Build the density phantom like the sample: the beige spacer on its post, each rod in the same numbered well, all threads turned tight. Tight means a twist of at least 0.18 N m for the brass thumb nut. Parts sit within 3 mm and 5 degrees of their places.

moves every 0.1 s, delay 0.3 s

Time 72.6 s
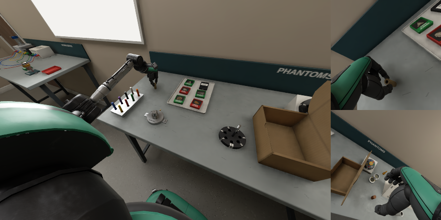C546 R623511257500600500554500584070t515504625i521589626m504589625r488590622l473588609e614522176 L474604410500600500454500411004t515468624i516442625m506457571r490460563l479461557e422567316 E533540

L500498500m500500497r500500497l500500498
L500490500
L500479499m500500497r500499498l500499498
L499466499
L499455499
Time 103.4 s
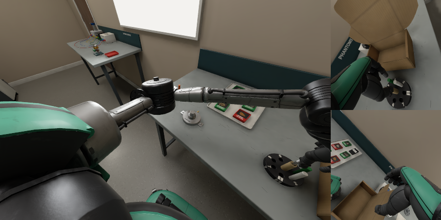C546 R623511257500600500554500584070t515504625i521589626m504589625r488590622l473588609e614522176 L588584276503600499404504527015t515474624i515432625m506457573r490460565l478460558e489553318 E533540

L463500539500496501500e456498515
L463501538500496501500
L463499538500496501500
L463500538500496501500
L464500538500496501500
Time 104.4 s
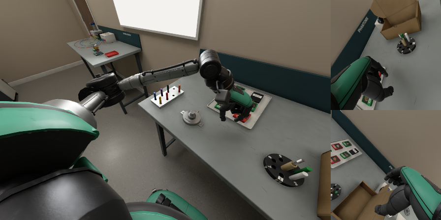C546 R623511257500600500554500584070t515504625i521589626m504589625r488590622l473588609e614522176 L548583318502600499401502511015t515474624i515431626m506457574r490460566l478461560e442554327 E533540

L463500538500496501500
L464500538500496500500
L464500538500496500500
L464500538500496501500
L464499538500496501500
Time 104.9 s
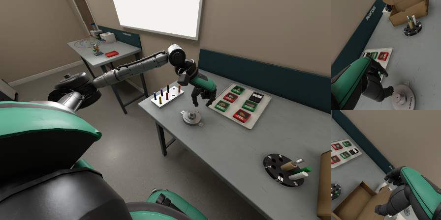C546 R623511257500600500554500584070t515504625i521589626m504589625r488590622l473588609e614522176 L528584339502600499400502503015t515474624i515431626m506457574r490460566l478461560e423550323 E533540

L464500538500496501500e483491492
L464500538501496501500e486491493
L464499538501496500500e489494494
L465503537500496500500e492497495
L468508534500495501500
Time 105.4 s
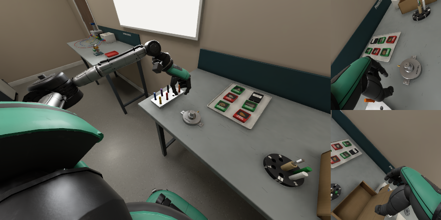C546 R623511257500600500554500584070t515504625i521589626m504589625r488590622l473588609e614522176 L508584360501600500400501496015t515474624i515431626m506457574r490460566l478461560e413546318 E533540

L479514523500496501500
L491519510500498500500
L498514502500499500500
L500506500
hold
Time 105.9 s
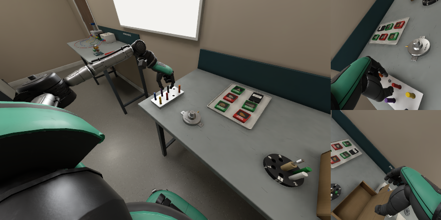C546 R623511257500600500554500584070t515504625i521589626m504589625r488590622l473588609e614522176 L494590374500600500401500489015t515474624i515432626m506457574r490460566l478461560e411546316 E533540

hold
L500505500t500499500i500502500
L500510500
L500513500t500494499i500506499m500500499r500500499l501500499
L500512500t500496500i500503500m500500501r500500501l501500500
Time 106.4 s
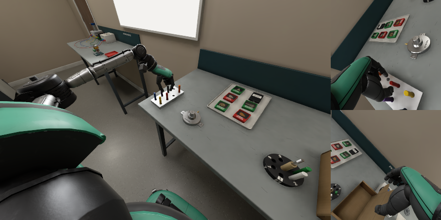C546 R623511257500600500554500584070t515504625i521589626m504589625r488590622l473588609e614522176 L494592374500600500401500489015t515474624i515432626m506457574r490460566l478461560e411547316 E533540

Lt500497499i500504499m500499500r500500499
L500501500t500501500i499500500m500500501r500500501
Lt500499500i500502500r500499500
Lt500495499i501506498m500500498r500500498l500499498
Lt500498500i501503500m500499500r500500499l500499500
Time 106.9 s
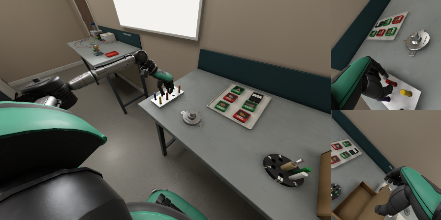C546 R623511257500600500554500584070t515504625i521589626m504589625r488590622l473588609e614522176 L494597374500600500401500489009t515470624i515437625m506457574r490460566l479461559e411548316 E533540

Lt500498501i500502501m500500501r500500501l500500501
hold
Lt500497500i500504500
Lt500496500i501505500
Lt499498500i500504500
Lt500496499i500504498m500500499r500500499l500500499
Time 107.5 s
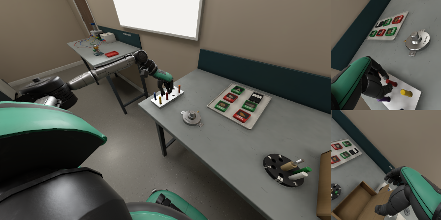C546 R623511257500600500554500584070t515504625i521589626m504589625r488590622l473588609e614522176 L494597374500600500401500489003t515467624i516441626m506457575r490460566l479461560e411548316 E533540

Lt501491497i501509496m500500497r500500497l500500497
Lt502487495i502512495l501500497
L499495500m500500497r500500497
L499487500t501487496m500500497r500500497l501499497
L500475499500501500500i502512496m500500497r500500497
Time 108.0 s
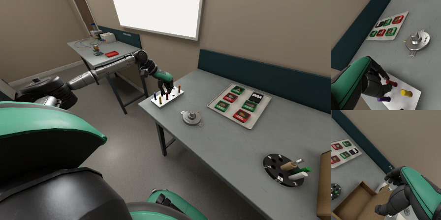C546 R623511257500600500554500584070t515504625i521589626m504589625r488590622l473588609e614522176 L494597374500600500401500489001t515465624i516443625m506456573r490460564l479461558e411548316 E533540

L500464499500503500500m500500497r500500497l500500498
L505461493501506500500m500500497r500500497l500500498
L514465483501510501500
L524475473500512501500t502488496m500500497r500499497l500499498e511496508
L532488465499513500500
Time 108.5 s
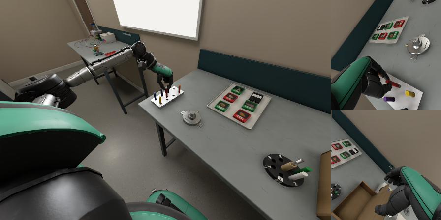C546 R623511257500600500554500584070t515504625i521589626m504589625r488590622l473588609e614522176 L494584374501600500400501491000t515465624i516443625m507456568r490460560l479460554e411545317 E533540

L535497461500513500500m500500497l500499499
L536500461500513500500m500499498r499499499l500499499
L535500461500513500500
L535500461500513500500
L536500461500513500500m500500499r500498499e525504510
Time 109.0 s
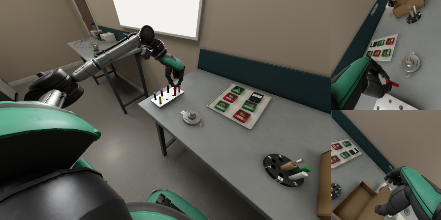C546 R623511257500600500554500584070t515504625i521589626m504589625r488590622l473588609e614522176 L512576355500600501401500517000t515465624i516443625m507456564r490459557l478459552e419546321 E533540

L536500461499513500500e528503510
L535500461499513500500
L535500461500513500500
L536499461500513499500
L535499461500513499500
